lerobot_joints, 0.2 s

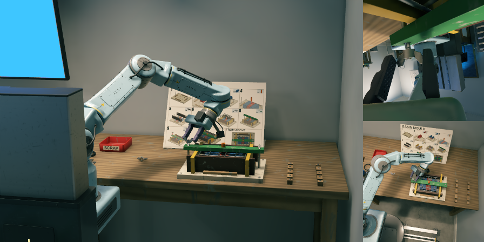R joints 15 61 -46 73 -27 131 102, 444 -311 119, -61 38 -69, -54 -84 1, 40. Torso joints 483. Base. Camera -1351 -660 631, 95 21 -24, 21 -98 -2
{"j1.pos": 14.8, "j2.pos": 61.0, "j3.pos": -46.4, "j4.pos": 72.8, "j5.pos": -26.9, "j6.pos": 131.4, "j7.pos": 102.4, "grip.pos": 56, "t1.pos": 482.9, "forward.pos": 0.0, "left.pos": 0.0, "turn_left.pos": 0.0}

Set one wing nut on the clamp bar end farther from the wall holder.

{"j1.pos": 14.8, "j2.pos": 61.0, "j3.pos": -46.5, "j4.pos": 72.8, "j5.pos": -26.8, "j6.pos": 131.2, "j7.pos": 102.6, "grip.pos": 42, "t1.pos": 482.8, "forward.pos": 0.0, "left.pos": 0.0, "turn_left.pos": 0.0}
